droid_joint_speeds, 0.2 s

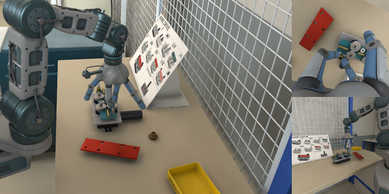R joints 51 -64 2 118 0 60 -31, 468 -58 126, 0 0 -100, 71 70 0, 10, tips 0 -14 156, 97 0 156, 0 15 157, -109 0 151. Torso joints 576. Base. Camera 24 -908 773, 48 69 -54, 84 -54 6

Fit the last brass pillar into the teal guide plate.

[0.00, 0.00, 0.02, 0.02, 0.00, -0.04, 0.00, 1.00, 0.000, 0.000, 0.000, 0.000, 0.000, 0.000, 0.000, 0.000, 0.000, 0.000, 0.000, 0.000, 0.000, 0.000, 0.000, 0.00]
